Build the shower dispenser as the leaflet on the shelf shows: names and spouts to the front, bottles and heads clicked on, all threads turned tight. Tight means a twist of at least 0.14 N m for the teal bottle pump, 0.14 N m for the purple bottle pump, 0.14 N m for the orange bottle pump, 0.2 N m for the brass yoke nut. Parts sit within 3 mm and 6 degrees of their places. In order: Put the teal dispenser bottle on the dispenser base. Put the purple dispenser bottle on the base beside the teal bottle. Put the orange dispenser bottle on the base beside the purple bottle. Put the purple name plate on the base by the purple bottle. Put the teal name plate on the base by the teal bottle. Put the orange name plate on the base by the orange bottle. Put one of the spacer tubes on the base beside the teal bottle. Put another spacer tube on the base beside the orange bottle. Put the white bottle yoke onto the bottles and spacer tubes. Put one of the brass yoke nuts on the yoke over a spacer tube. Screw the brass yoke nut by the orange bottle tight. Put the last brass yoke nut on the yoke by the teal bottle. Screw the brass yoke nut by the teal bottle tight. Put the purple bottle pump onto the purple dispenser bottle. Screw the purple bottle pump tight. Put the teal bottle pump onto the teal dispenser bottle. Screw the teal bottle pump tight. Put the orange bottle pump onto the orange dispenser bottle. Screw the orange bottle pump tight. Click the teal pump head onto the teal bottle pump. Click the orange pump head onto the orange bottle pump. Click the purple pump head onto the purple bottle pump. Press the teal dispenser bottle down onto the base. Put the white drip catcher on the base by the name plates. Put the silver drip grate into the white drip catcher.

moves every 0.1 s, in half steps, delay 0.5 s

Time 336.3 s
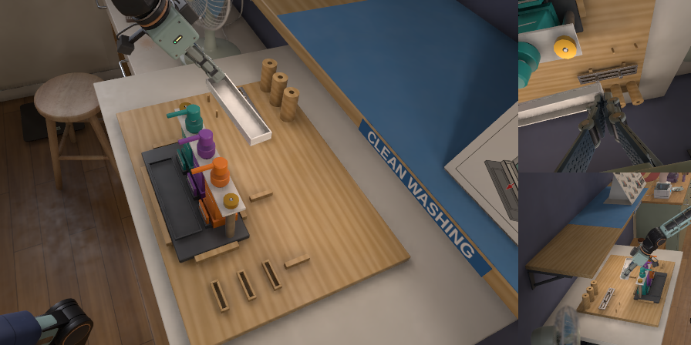C552 R482618411551581529451500587001e404532317

R434524447497504501500
R461554455
R488584459499504502500
R513602464499506502500
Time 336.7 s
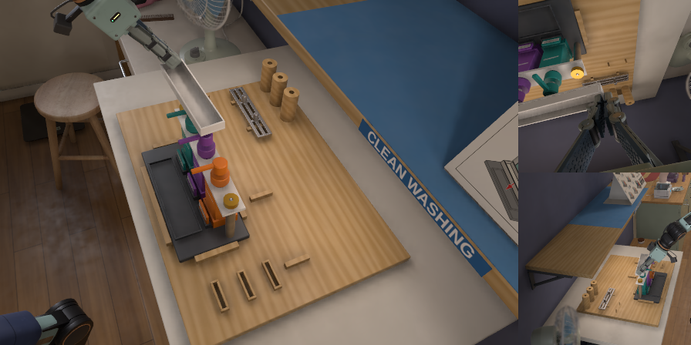C552 R460610402552581529452500588001e395526301

R529610467
R537606473500504500500
R538596476500504500500
R531576481e505514555
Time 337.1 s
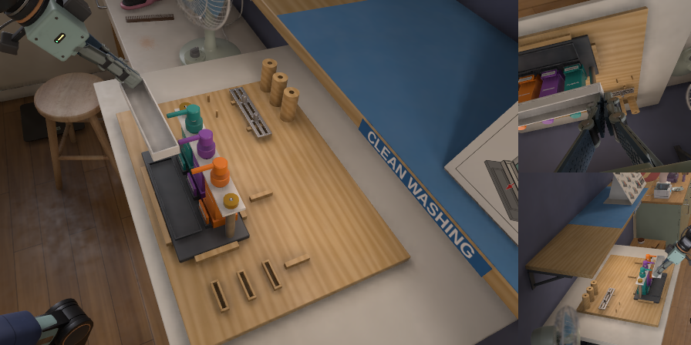C552 R449621390552581527454500589001e393525295

R521550488500502500500
R510524494
R504508495
hold
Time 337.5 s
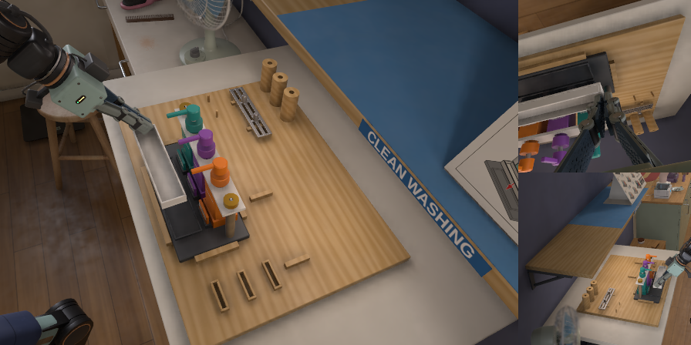C552 R455641384552582525457500590001e396527306

hold
hold
R500502500
R499506502499500497500
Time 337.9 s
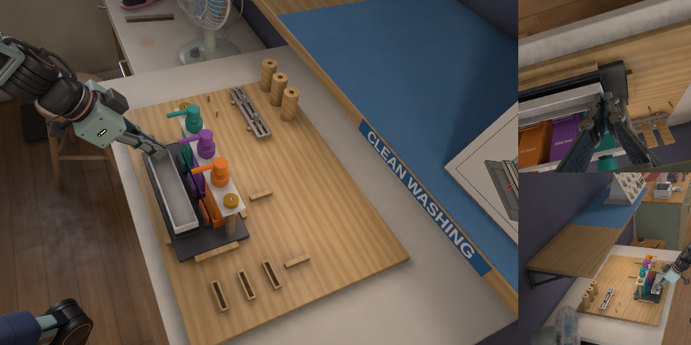C552 R459651382552582524458500591001e396529312

R499510502
R500512500
R501512498
R500510500
R500510500
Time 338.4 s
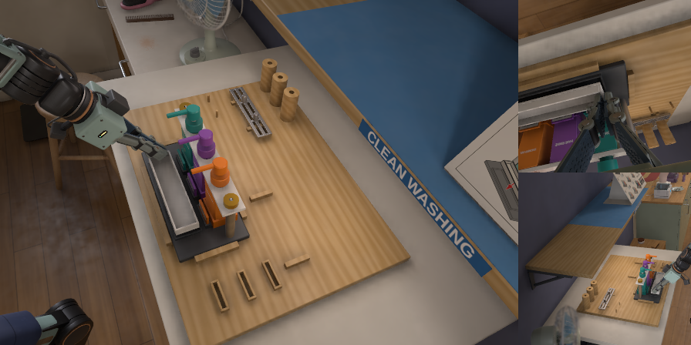C552 R459651382553582524458500591001e396529313

R500508500
R500506500
R500500500
hold
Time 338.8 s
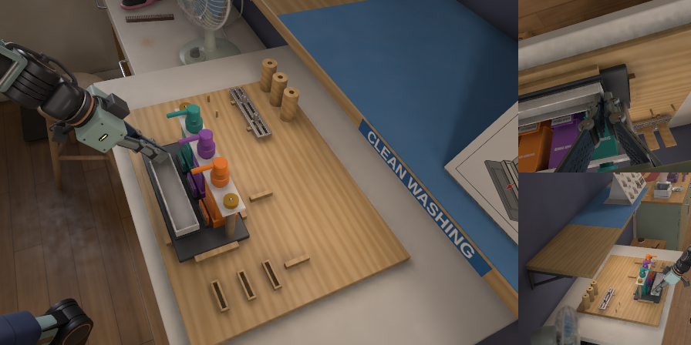C552 R459654382553581524458500591001e396530315

hold
hold
hold
hold
